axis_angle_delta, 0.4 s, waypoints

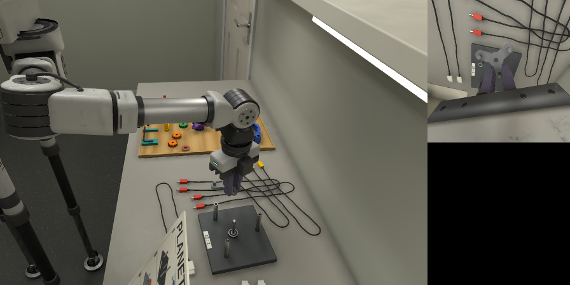R 707 -269 109, 0 1 -100, 86 52 0, 16. Base. Camera 587 -802 641, 11 80 -59, 99 -12 2

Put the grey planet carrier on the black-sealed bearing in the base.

position: 1.0 -8.1 -1.5; rotation: -0.03 -0.02 1.00 5.7; gripper: 0.9
base: 0.0 0.0 0.0
